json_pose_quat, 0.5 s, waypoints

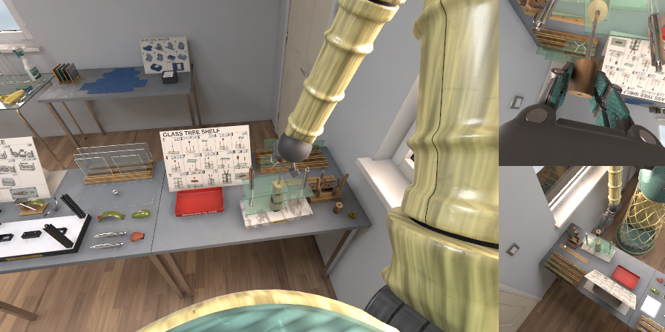R 643 -377 356, 64 -29 -71, 42 91 0, 38. Base. Head -23 45. Camera 126 -32 893, 65 -27 -71, -38 -92 0
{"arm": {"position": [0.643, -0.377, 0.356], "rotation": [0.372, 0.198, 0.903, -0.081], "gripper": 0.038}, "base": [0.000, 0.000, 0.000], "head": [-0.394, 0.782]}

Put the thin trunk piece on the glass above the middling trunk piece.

{"arm": {"position": [0.643, -0.378, 0.295], "rotation": [0.373, 0.197, 0.903, -0.081], "gripper": 0.000}, "head": [-0.392, 0.782]}
